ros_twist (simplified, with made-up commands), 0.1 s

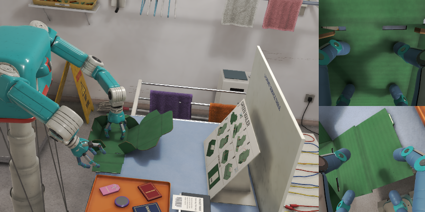R 369 -219 32, 68 13 -72, -69 -19 -70, 78, tips 0 -45 123, 45 0 123, 0 46 123, -45 0 123. L 445 17 15, 0 0 -100, 76 65 0, 78, tips 0 46 123, 46 0 123, 0 -46 123, -47 0 124. Base. Camera 481 -1591 1087, 9 87 -49, 99 -5 9

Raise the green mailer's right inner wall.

right_twist: {linear: {x: 0.081, y: -0.021, z: 0.022}, angular: {x: 0.00, y: 0.16, z: -0.10}}
right_gripper: {position: 0.078}
right_thumb: {thumb_x: 0.000, thumb_y: 0.000, thumb_z: 0.000}
right_index: {index_x: 0.000, index_y: 0.000, index_z: 0.000}
right_middle: {middle_x: 0.000, middle_y: 0.000, middle_z: 0.000}
right_ring: {ring_x: 0.000, ring_y: 0.000, ring_z: 0.000}
left_twist: {linear: {x: 0.000, y: 0.000, z: 0.000}, angular: {x: 0.00, y: 0.00, z: 0.00}}
left_gripper: {position: 0.079}
left_thumb: {thumb_x: 0.000, thumb_y: 0.000, thumb_z: 0.000}
left_index: {index_x: 0.000, index_y: 0.000, index_z: 0.000}
left_middle: {middle_x: 0.000, middle_y: 0.000, middle_z: 0.000}
left_ring: {ring_x: 0.010, ring_y: 0.000, ring_z: -0.001}
cmd_vel: {linear: {x: 0.000, y: 0.000}, angular: {z: 0.00}}
